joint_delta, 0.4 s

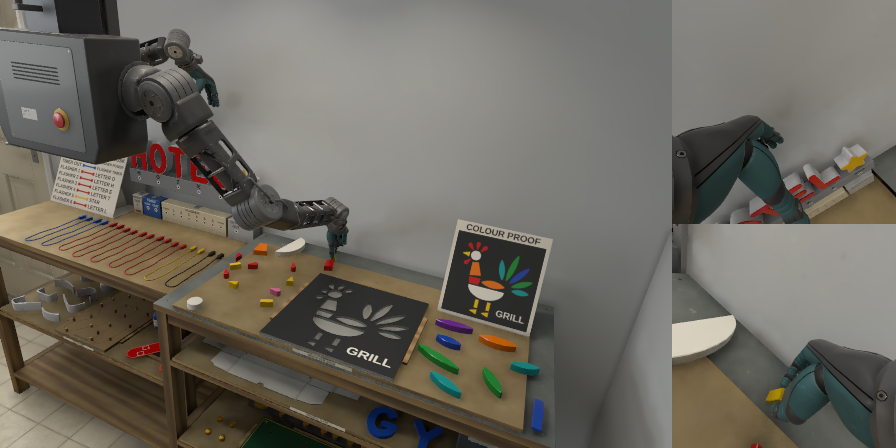R joints 14 32 -6 62 51 -43 -30, 567 -456 31, 0 -1 -100, 98 19 0, 14, tips 15 26 125, 15 67 125, 6 44 74, -10 40 66. L joints 82 31 -67 110 53 -98 68, 540 61 481, 0 0 -100, -100 0 0, 96, tips 15 12 123, 21 -106 124, 4 -106 125, -13 -107 122. Torso joints 596. Base. Camera -759 -1003 737, 85 35 -38, 41 -91 7

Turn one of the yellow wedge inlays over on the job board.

R502498499494501504497498t500503500i500498500m500500500r500500500 B500500500
